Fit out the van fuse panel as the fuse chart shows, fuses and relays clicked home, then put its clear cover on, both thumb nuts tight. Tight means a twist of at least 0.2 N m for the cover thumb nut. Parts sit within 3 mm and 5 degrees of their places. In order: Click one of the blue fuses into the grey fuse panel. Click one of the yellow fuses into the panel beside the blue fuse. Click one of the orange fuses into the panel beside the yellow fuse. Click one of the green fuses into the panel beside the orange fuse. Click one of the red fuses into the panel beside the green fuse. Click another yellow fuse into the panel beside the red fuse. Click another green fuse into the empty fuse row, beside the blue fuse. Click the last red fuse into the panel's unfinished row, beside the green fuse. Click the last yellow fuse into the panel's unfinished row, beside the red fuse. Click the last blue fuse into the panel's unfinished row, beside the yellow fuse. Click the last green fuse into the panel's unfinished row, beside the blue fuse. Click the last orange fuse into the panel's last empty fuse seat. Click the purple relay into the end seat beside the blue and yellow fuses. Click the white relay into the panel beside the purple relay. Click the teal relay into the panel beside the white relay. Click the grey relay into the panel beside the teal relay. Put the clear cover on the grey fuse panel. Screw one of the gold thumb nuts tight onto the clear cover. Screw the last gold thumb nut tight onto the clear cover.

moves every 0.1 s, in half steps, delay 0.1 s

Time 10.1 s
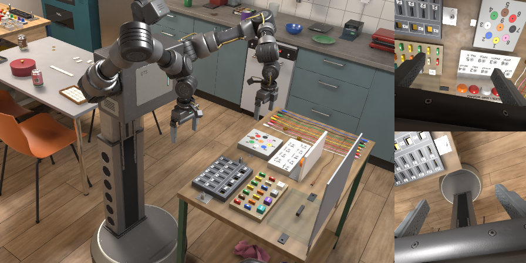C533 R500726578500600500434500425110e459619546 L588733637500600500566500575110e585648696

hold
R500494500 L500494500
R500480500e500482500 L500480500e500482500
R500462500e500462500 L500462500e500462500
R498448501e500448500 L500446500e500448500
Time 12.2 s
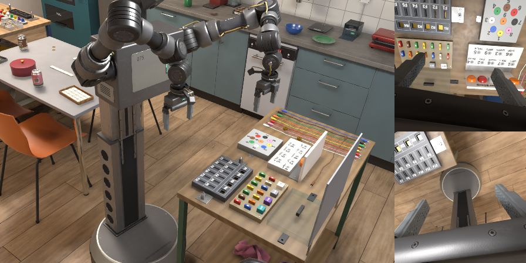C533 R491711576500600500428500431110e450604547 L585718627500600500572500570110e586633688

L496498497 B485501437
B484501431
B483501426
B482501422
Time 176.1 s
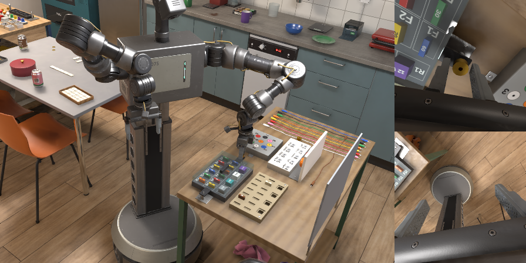C533 R460726576500600500409500458110e407624569 L570792638500600500512500599034e619691657

L500500500498378501500
L500500500500378500500
L500500500500378500500e499500498
L500500500500378500500
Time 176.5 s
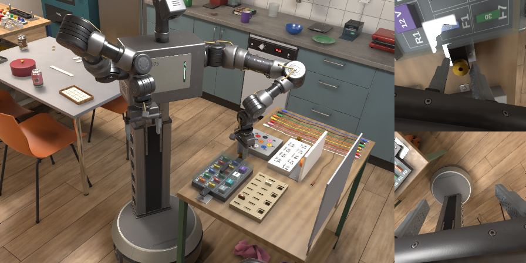C533 R460726576500600500409500458110e407624569 L571792638500600500436500577034e619691657

L500500500500378500500
L500500500500378500500e499500498
L500500500500378500500
L500498500500378500500e499498498
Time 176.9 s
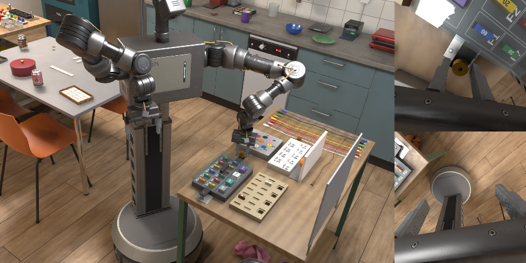C533 R460726576500600500409500458110e407624569 L571792638500600500401500517034e619691657

L500500500500378500500
L500498500500380500500e499498498
L498500501500380500500
L498500501500378500500e501498497
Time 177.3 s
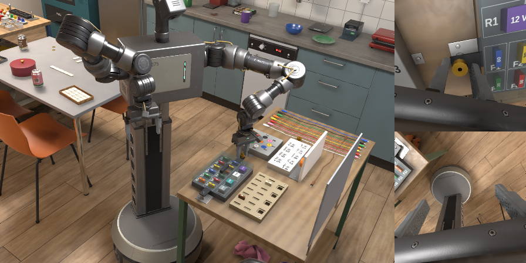C533 R460726576500600500409500458110e407624569 L571792638500600500426500433034e619691657

L500500500500378500500
L500500500500378500500e501494497
L500500500500376500500
L500500500500378500500
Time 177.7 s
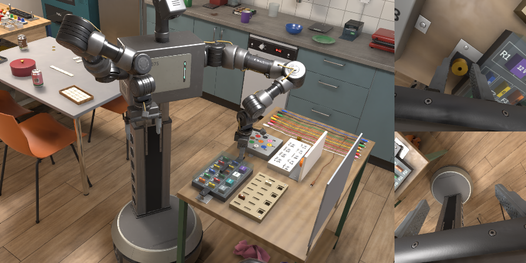C533 R460726576500600500409500458110e407624569 L571792638500600500487500401034e619691657

L500500500500378500500e503502501
L500500500501380502500
L500500500501378502500e498498501
L500498500500378500500
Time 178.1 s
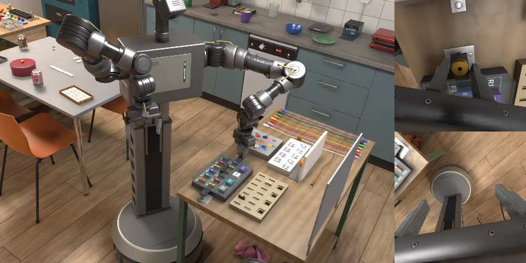C533 R460727576500600500409500458110e407624569 L571792638500600500563500422034e619691657

L500500500500378500500
L498500501500378500500e502498499
L500500500500406500500
L500498500500450500500
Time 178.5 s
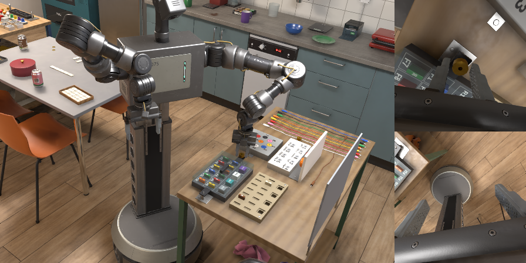C533 R460726576500600500409500458110e407624569 L571792638500600500600500501034e619690657

hold
L498500501500498500466
hold
hold
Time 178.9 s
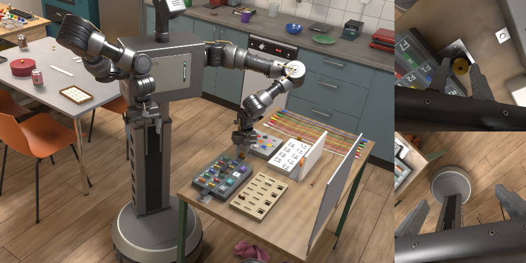C533 R460726576500600500409500458110e407624569 L570792638500600500599500515030e619691657

hold
hold
L500500500500530500500
L500500500500572500500
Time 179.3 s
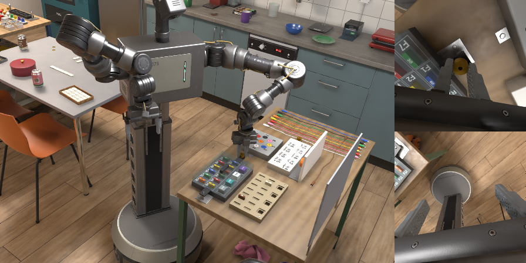C533 R460726576500600500409500458110e407624569 L571792638500600500599500514024e619691657

L500500500500606500500
L500500500500618500500e496498497
L500500500500622500500
L500500500500622500500
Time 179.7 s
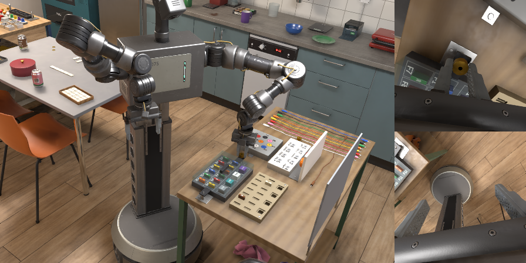C533 R460726576500600500409500458110e407624569 L571792638500600500590500457024e619691657

L500500500500622500500e499498498
L500500500500622500500
L500500500500622500500
L502500499499622498500
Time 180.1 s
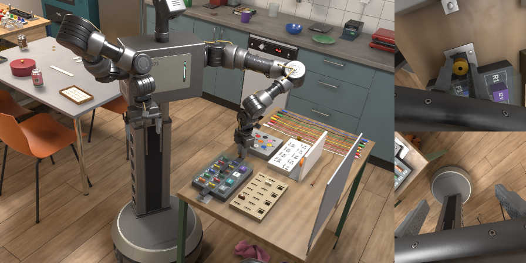C533 R460726576500600500409500458110e407624569 L570792638500600500521500402024e619691657

L502500499499622498500e502500499
L502500499500622500500
L502500499500624500500e498494496
L501500497498622501500
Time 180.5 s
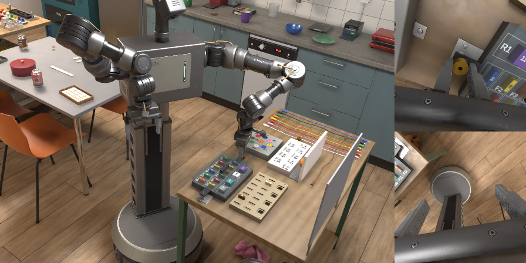C533 R460726576500600500409500458110e407624569 L570792638500600500452500412024e619691657

L501500497498622501500
L501500497498622501500
L501500497498622501500e501496502
L501500497498624501500
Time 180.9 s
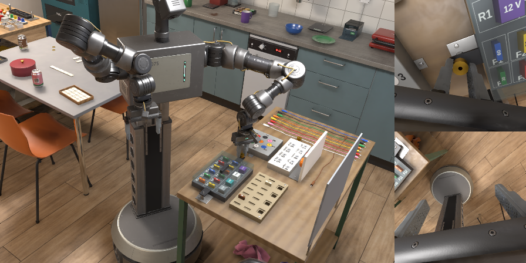C533 R460726576500600500409500458110e407624569 L571792638500600500401500484024e619691657

L499500498498622501500
L499500498498622501500
L499500498498622501500e502498504
L499500498498622501500
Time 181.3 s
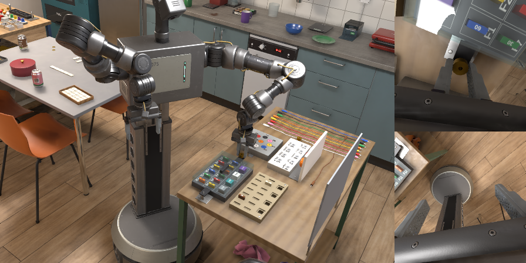C533 R460726576500600500409500458110e407624569 L571792638500600500415500552024e619691657

L499500498500620500500
L499500498500620500500
L499500498500624500500e500502500
L497500499500624500500
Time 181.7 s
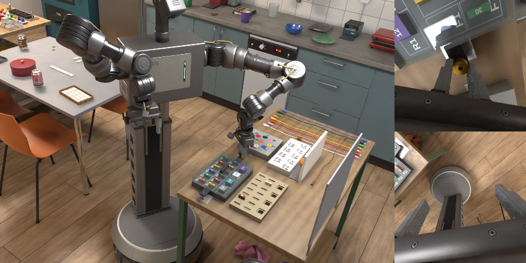C533 R460726576500600500409500458110e407624569 L571792638500600500478500598024e619691657

L497500499500624500500e501498497
L497500499500622500500
L497500499500594500500
L497500499500550500500
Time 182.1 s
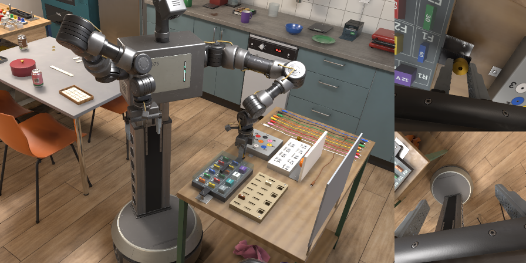C533 R460726576500600500409500458110e407624569 L571792638500600500556500583024e619691657

L498500501500516500500
hold
hold
L498500501500500500510
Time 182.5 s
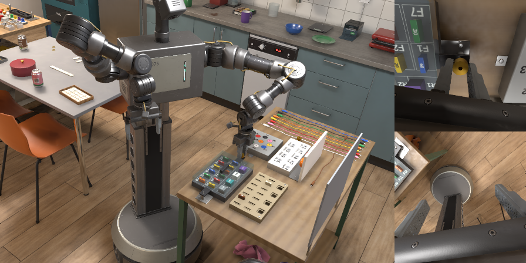C533 R460726576500600500409500458110e407624569 L571792638500600500573500568024e619691657

hold
hold
hold
L500500500500490500500
L500500500500450500500e498496496
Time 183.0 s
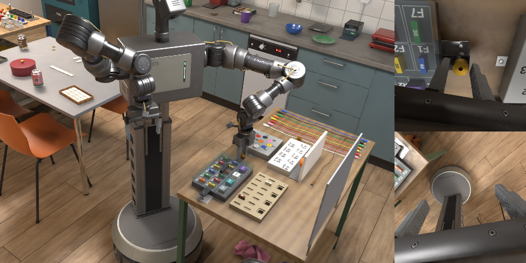C533 R460726576500600500409500458110e407624569 L570792638500600500573500568034e619691657

L500500500500408500500
L500500500500384500500
L500500500500380500500e500500500
L500500500500378500500
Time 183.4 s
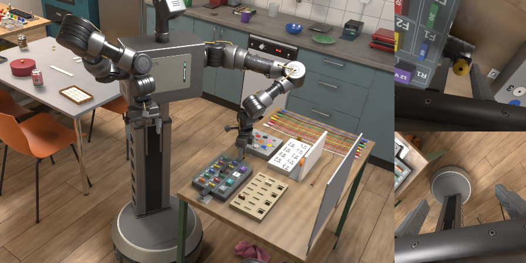C533 R460726576500600500409500458110e407624569 L570792638500600500533500595034e619691657

L500498500500378500500
L500500500500378500500e502498499
L500500500500378500500
L500500500500378500500
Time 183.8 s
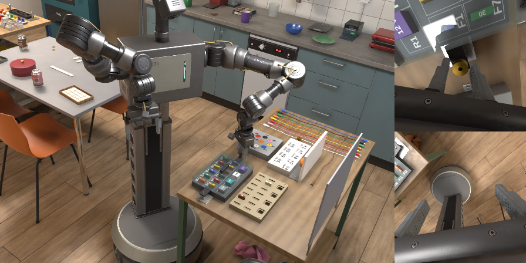C533 R460726576500600500409500458110e407624569 L571792638500600500445500584034e619691657

L500500500500378500500e502498499
L500500500500378500500
L500500500500378500500
L498500501500378500500e502500499
